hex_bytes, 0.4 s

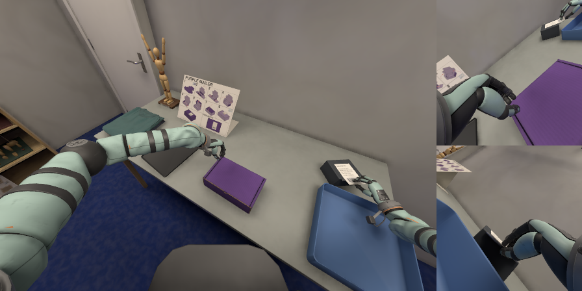R 619 604 320, -3 68 73, -3 -73 68, 3, tips 13 33 105, 18 48 105, 4 49 105. L 8 529 411, 20 97 -17, -66 0 -75, 11, tips 13 -27 104, 18 -51 106, 3 -51 105. Base. Head 0 45. Camera 685, 0 74 67, 100 0 0

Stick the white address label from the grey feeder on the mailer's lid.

8038017FB800800800FFF7FF82F7EA8067CD7EA7FE7D87EC800800800800800800DC6800800800800800800800800800800800800800800
